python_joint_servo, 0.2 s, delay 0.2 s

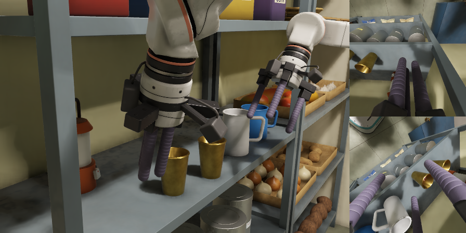R joints 69 98 118 117 91 86 172, 498 -407 148, 26 44 -86, -7 90 44, 100. L joints 146 2 31 97 -14 -44 48, 637 -4 158, 25 -15 -96, 10 99 -13, 16. Torso joints 759. Camera 428 456 374, 33 -91 -26, -94 -35 1
right.servo_j([1.211, 1.705, 2.061, 2.034, 1.584, 1.493, 3.006])
right.gripper.move(0.100)
left.servo_j([2.550, 0.032, 0.536, 1.700, -0.240, -0.776, 0.829])
left.gripper.move(0.016)
torso.move(0.759)

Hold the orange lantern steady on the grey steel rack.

right.servo_j([1.235, 1.613, 1.931, 1.955, 1.897, 1.129, 3.016])
left.servo_j([2.498, -0.013, 0.533, 1.691, -0.344, -0.519, 0.765])
